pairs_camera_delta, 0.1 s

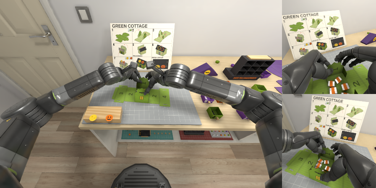R 28 -43 572, -50 53 69, 10 -75 65, 96, tips 15 -2 124, 22 117 117, 4 113 122, -13 102 122, -28 87 109. L -4 -78 615, 54 48 69, -4 84 -55, 0, tips 16 -39 124, 17 -51 125, 7 -45 63, -10 -43 56, -22 -41 51. Base. Head 0 45. Camera 492, 0 -65 -76

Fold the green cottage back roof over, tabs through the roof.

R: position x=+0 y=+0 z=+0 rotation rx=+0.0 ry=-0.1 rz=+0.0 thumb thumb_x=+0 thumb_y=+2 thumb_z=+0 index index_x=+0 index_y=+0 index_z=+0 middle middle_x=+0 middle_y=-1 middle_z=+0 ring ring_x=+0 ring_y=+8 ring_z=-2 little little_x=+0 little_y=+15 little_z=-6 | L: position x=+0 y=+3 z=+3 rotation rx=-0.2 ry=-0.2 rz=+0.1 thumb thumb_x=+1 thumb_y=-11 thumb_z=-4 index index_x=+2 index_y=+9 index_z=-4 middle middle_x=+0 middle_y=+1 middle_z=+0 ring ring_x=+0 ring_y=+0 ring_z=+0 little little_x=+1 little_y=+1 little_z=+1 | base forward=+0 left=+0 turn_left=+0.0 | head pan=+0.1 tilt=+0.0
